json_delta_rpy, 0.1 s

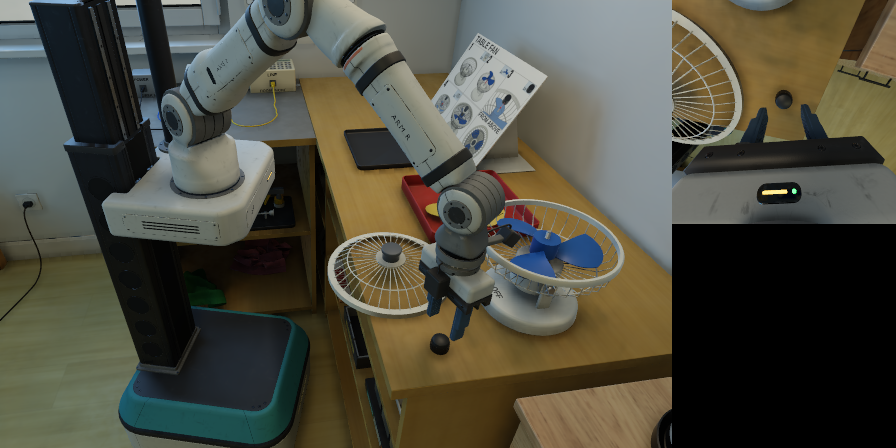R 576 -338 68, 0 0 -100, 60 -80 0, 48. Base. Camera 464 -886 630, -10 81 -58, 99 13 2

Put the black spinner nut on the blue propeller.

{"arm": {"position": {"x": -0.3, "y": -0.8, "z": -10.5}}}
